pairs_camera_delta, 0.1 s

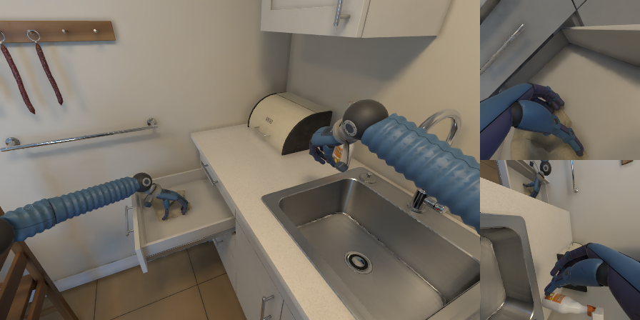R 273 4 714, 39 54 74, -67 -38 64, 18, tips 15 25 144, 23 58 142, 6 58 142, -11 58 138. L -325 268 1138, 3 88 47, -90 23 -38, 78, tips 15 5 142, 23 -88 142, 6 -88 142, -11 -89 137. Camera 1457, 0 -86 -51

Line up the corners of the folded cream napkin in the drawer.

R: position x=+0 y=+0 z=+0 grip=-1 thumb thumb_x=-1 thumb_y=-1 thumb_z=+0 index index_x=+0 index_y=+0 index_z=+0 middle middle_x=+0 middle_y=+0 middle_z=+0 ring ring_x=+0 ring_y=+0 ring_z=+0 | L: position x=-1 y=+3 z=+2 grip=+1 thumb thumb_x=+0 thumb_y=+1 thumb_z=+0 index index_x=+0 index_y=+0 index_z=+0 middle middle_x=+0 middle_y=+0 middle_z=+0 ring ring_x=+0 ring_y=+0 ring_z=+0
